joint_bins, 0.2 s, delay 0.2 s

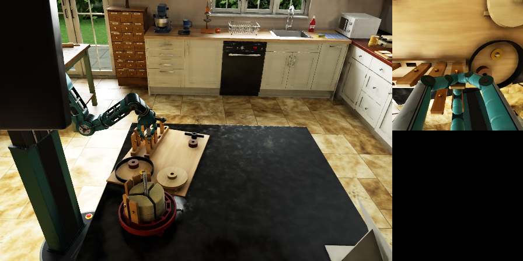R joints -14 14 113 27 -95 145, 455 144 132, 0 0 -100, -52 -86 0, 5, tips 0 -6 148, 7 4 148, -16 9 153. Torso joints 842. Base. Camera 977 -1010 952, -19 83 -53, 97 24 2

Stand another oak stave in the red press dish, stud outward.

128 135 136 129 115 135 41 128 128 128 128 128 128 128 128 128 128 128 128 128
